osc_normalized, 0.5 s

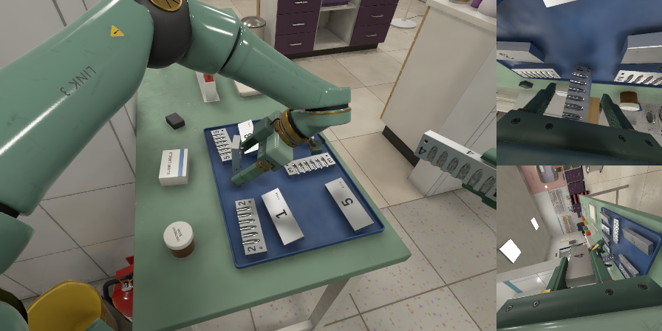R 539 -114 213, 50 86 -9, -5 -7 -100, 40. L 518 248 68, -28 64 -71, -91 -41 -1, 85. Camera 180 40 473, 60 34 -72, 49 -87 0

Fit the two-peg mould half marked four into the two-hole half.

[0.000, 0.000, 0.000, 0.000, 0.000, 0.000, 0.45, -0.001, 0.016, 0.017, -0.213, -0.096, -0.001, -0.54]
